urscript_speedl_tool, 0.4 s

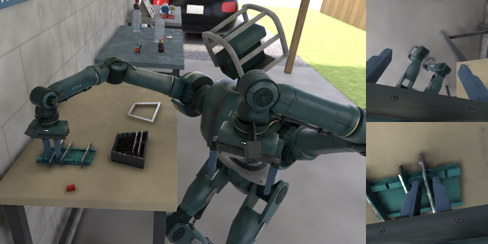R -393 623 850, 0 100 1, -100 0 -2, 20. L 152 414 512, 0 100 0, -93 0 36, 110. Base. Camera 656, 4 48 87, 100 -7 0

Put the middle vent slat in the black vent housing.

speedl(in_tool([0.001, -0.001, 0.001, -0.02, 0.01, 0.00]), a=5) # right
rq_move(251) # right
speedl(in_tool([0.000, 0.000, 0.000, 0.00, 0.00, 0.00]), a=5) # left
rq_move(0) # left
set_base([0.000, 0.000, 0.000])
